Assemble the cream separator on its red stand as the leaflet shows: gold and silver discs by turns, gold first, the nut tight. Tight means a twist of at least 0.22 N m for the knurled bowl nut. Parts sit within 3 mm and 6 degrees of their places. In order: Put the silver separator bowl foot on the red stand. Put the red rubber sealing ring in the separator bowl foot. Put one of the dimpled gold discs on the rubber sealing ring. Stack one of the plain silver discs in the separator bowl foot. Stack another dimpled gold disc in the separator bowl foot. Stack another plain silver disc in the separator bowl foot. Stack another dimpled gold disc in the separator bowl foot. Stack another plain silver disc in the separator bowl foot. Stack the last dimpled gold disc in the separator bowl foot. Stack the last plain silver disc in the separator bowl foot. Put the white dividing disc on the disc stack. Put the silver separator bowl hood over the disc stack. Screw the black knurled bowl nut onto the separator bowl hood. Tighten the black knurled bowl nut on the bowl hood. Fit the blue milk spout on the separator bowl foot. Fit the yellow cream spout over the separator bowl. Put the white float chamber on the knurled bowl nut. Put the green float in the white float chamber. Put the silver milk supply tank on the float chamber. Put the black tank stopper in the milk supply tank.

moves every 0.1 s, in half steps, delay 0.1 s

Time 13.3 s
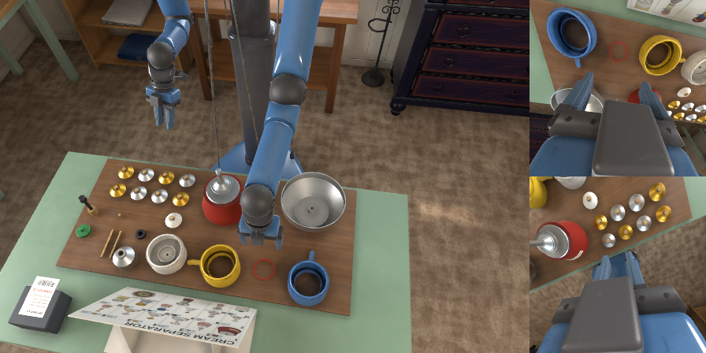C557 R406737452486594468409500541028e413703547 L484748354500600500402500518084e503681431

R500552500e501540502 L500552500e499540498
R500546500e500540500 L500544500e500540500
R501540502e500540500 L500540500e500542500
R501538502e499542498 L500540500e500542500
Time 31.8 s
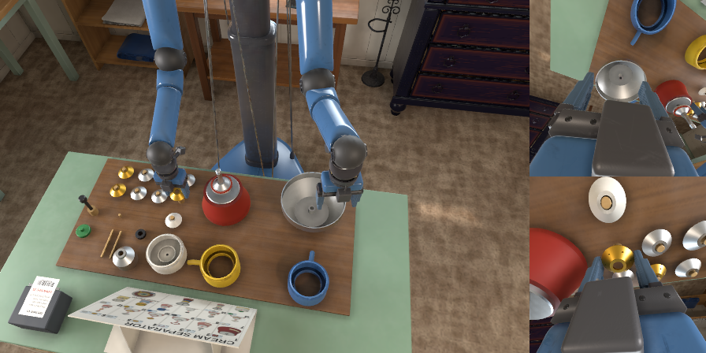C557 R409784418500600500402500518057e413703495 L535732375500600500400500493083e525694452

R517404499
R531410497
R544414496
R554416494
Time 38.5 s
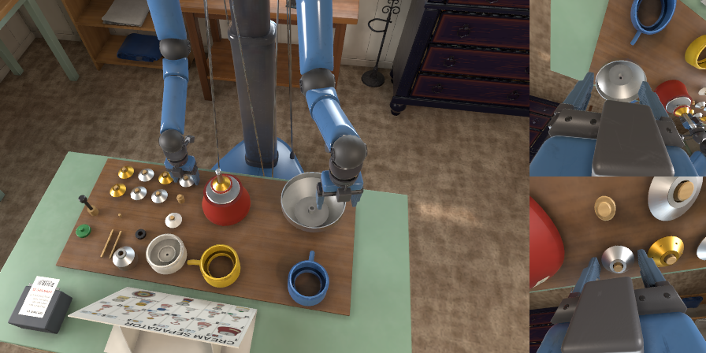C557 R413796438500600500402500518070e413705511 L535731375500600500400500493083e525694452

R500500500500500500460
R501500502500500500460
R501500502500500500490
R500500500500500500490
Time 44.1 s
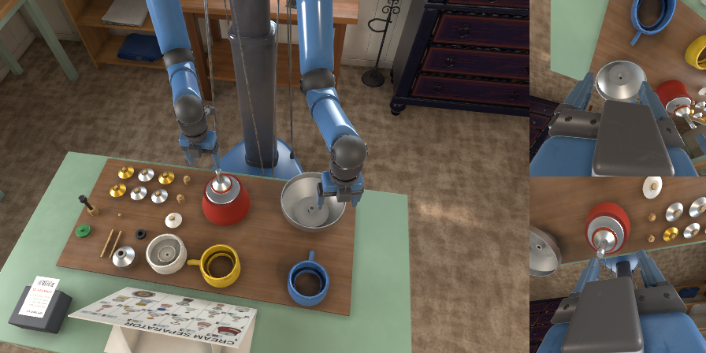C557 R439738417501600500402501518070e419702491 L535732375500600500400500493083e525694452

R421548539
R428558540
R434566540
R438570538
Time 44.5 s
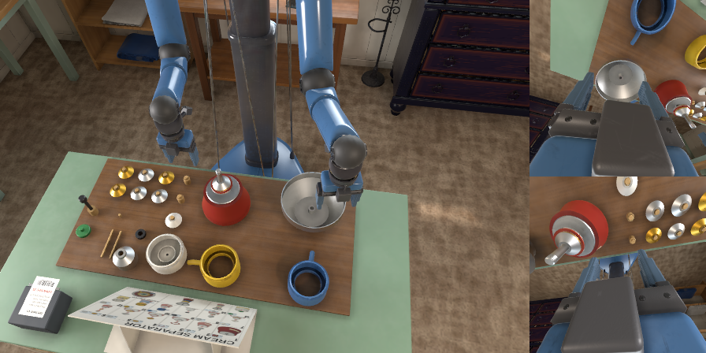C557 R420747425501600500402501518070e414705503 L535731375500600500400500493083e525694452

R440572537
R442574536
R445576535
R446578532
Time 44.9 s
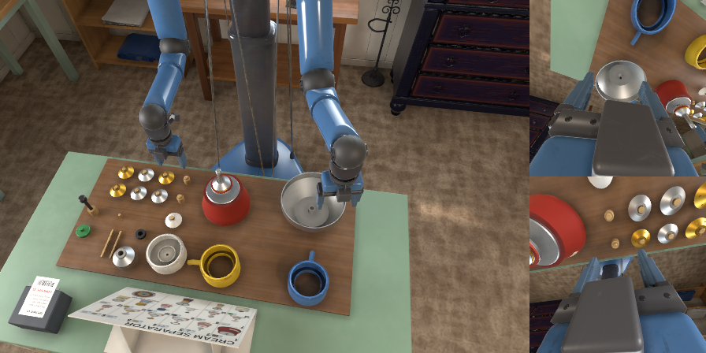C557 R407764433501600501402501518070e413705513 L535731375500600500400500493083e525694452

R450578531
R457574526
R469558518
R481536511
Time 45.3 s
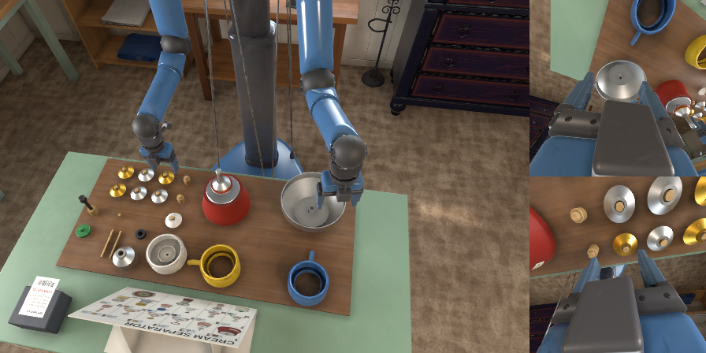C557 R396781440501600501402501518070e414705516 L535731375500600500400500493083e525694452

R489518505
R496506502
hold
hold
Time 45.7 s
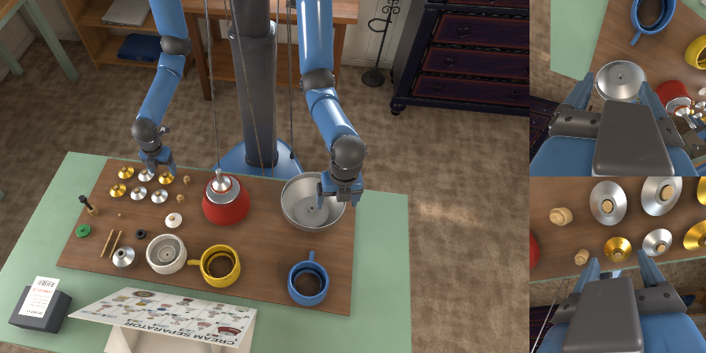C557 R393787442501600500402500518070e414705515 L535731375500600500400500493083e525694452

hold
hold
R501500497
hold
R500498500
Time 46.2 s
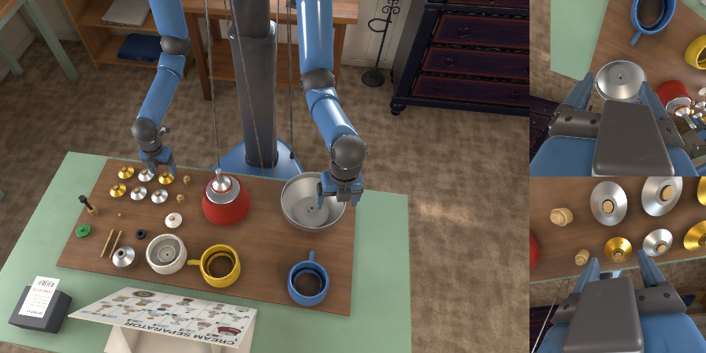C557 R393787441500600500402500518070e414705515 L535731375500600500400500493083e525694452

hold
hold
R500514500
R498528501
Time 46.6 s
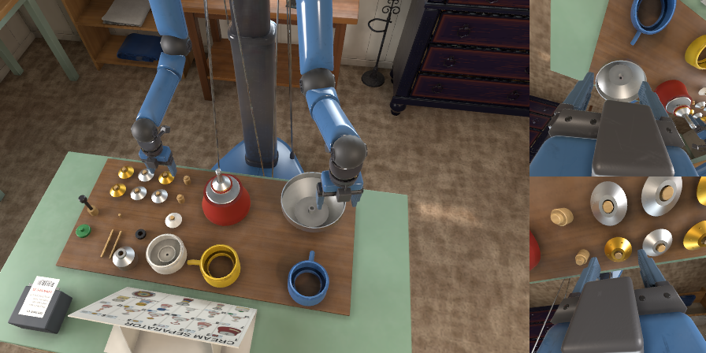C557 R393787441500600500402500518070e414705515 L535731375500600500400500493083e525694452

R497534499
R500536500
R501528502
R500516500
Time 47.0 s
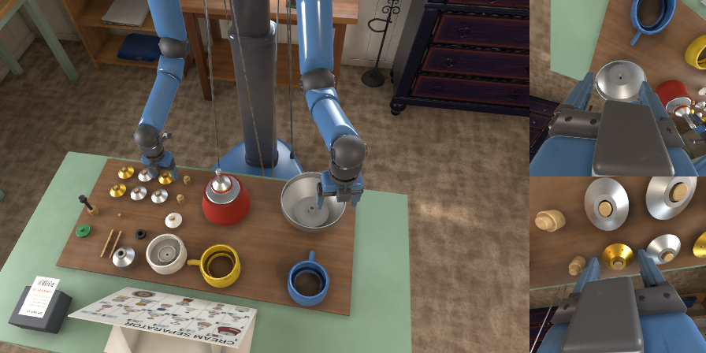C557 R393795441500600501402500518070e413705512 L535732375500600500400500493083e525694452

hold
R500500500
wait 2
R500500500500500500460
R500500500500500500460
R500500500500500500460
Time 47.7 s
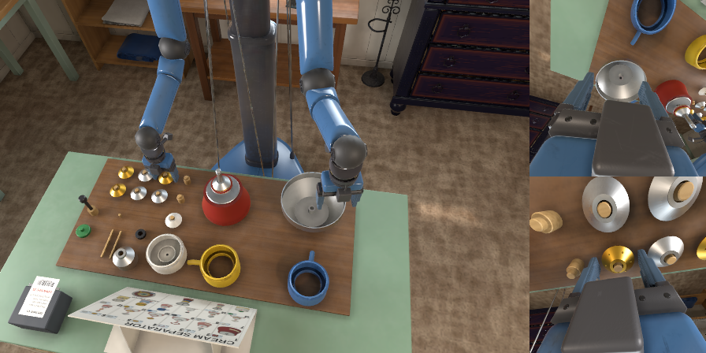C557 R393796441500600500402500518070e413705512 L535731375500600500400500493083e525694452

hold
hold
R500498500500500500460
R500496500500500500490
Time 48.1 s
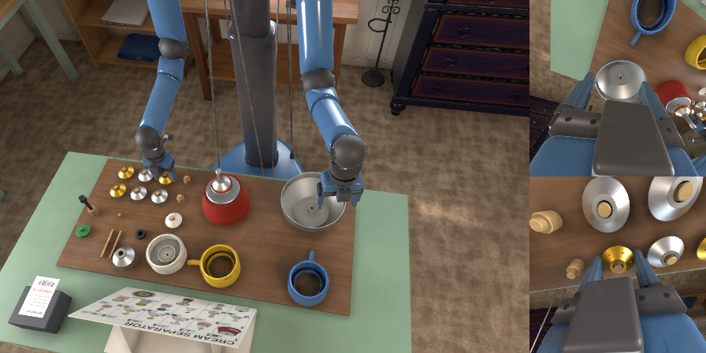C557 R393796441500600500402500518057e413705512 L535731375500600500400500493083e525694452

R501478502500500500490
R503456501500500500490
R507432497
R518416492
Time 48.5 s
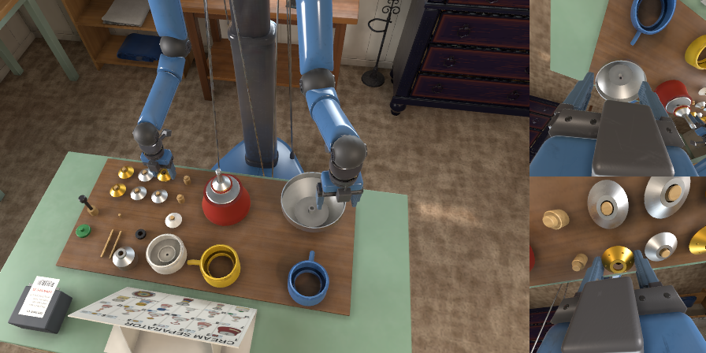C557 R393789441500600500402500518057e413705514 L535732375500600500400500493083e525694452

R534414483
R550422476
R560426472
R561428469
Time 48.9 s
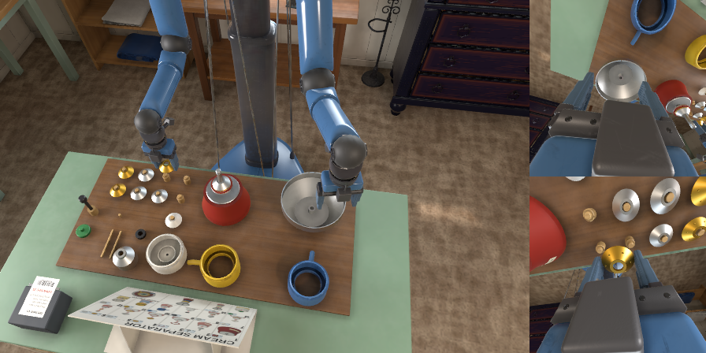C557 R402770437500600500402500518057e414705516 L535731375500600500400500493083e525694452

R563428468
R564428467
R565430469
R566432467
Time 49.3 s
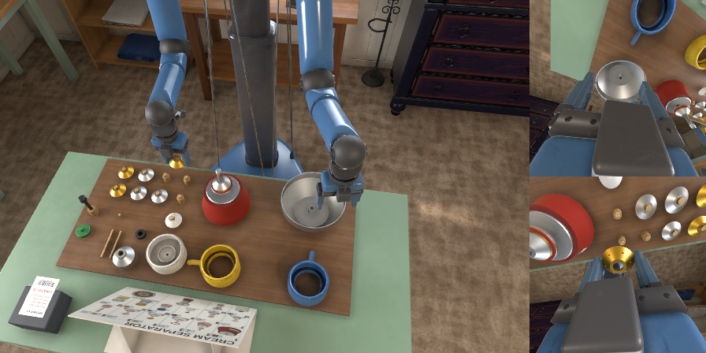C557 R416754430500600500402500518057e414705511 L535731375500600500400500493083e525694452

R567436464
R571442462
R579456461
R583474459
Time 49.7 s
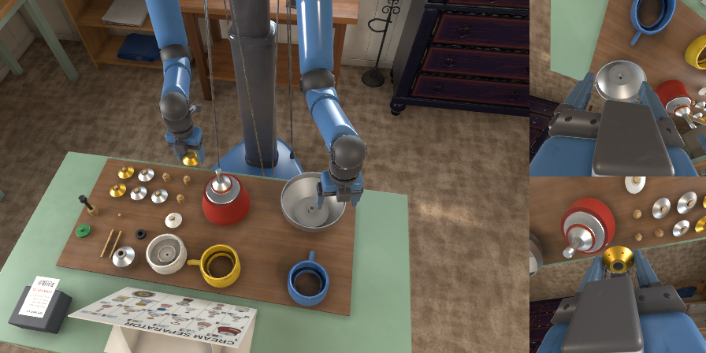C557 R432741422500600500402500518057e416704499 L535731375500600500400500493083e525694452

R577498462
R568518466
R549520477
R526514489
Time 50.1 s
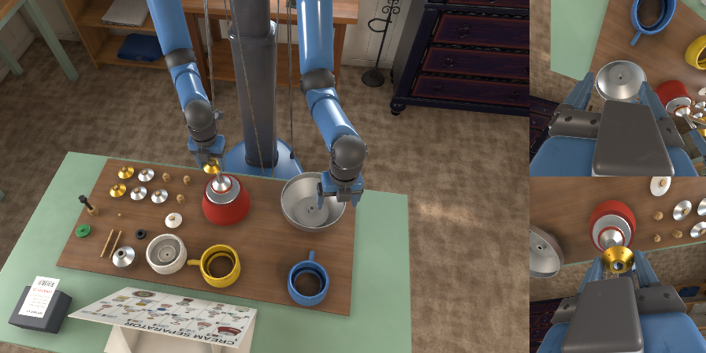C557 R448742414500600501402499518057e422701488 L535732375500600500400500493083e525694452

R509508496
hold
hold
hold
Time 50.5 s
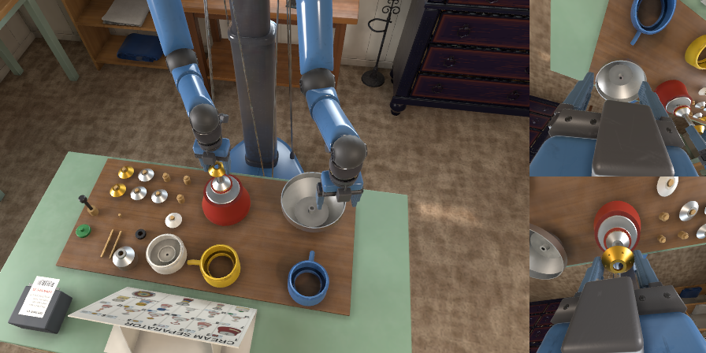C557 R450743413500600501402500518057e423700487 L535731375500600500400500493083e525694452

R500514500
R500532500
R500544500
R500550500
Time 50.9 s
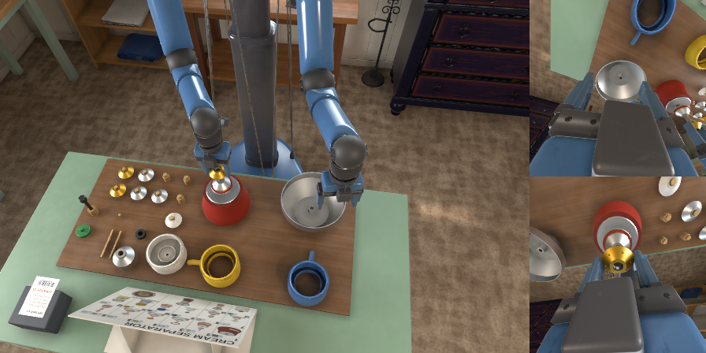C557 R450748413500600501402500518057e423701487 L535732375500600500400500493083e525694452

R500554500
R500554500
R500540500
R500522500
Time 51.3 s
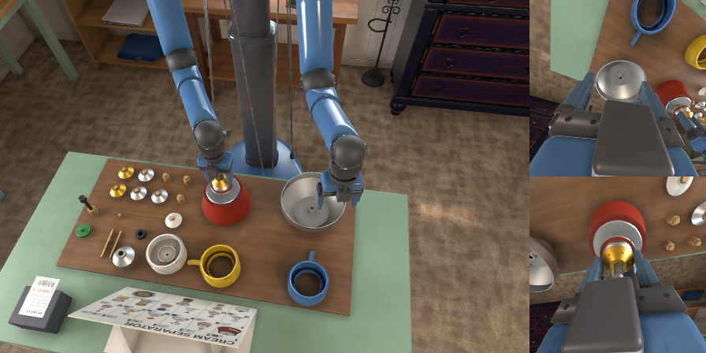C557 R450760413500600501402500518057e423701488 L535731375500600500400500493083e525694452

R498508501
hold
R500500500
hold
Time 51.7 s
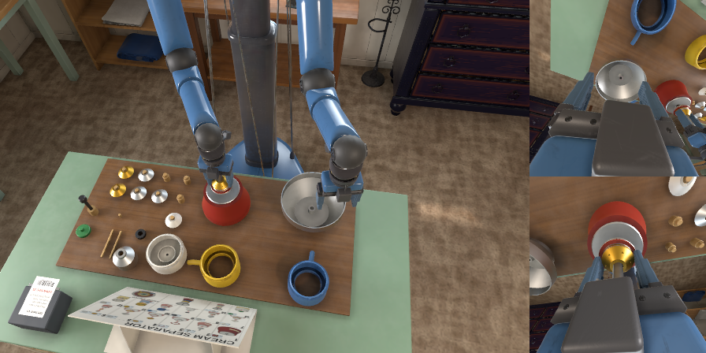C557 R450762413500600500402500518057e423701488 L535731375500600500400500493083e525694452

hold
R500500500500500500514
R500500500500500500513
hold
hold
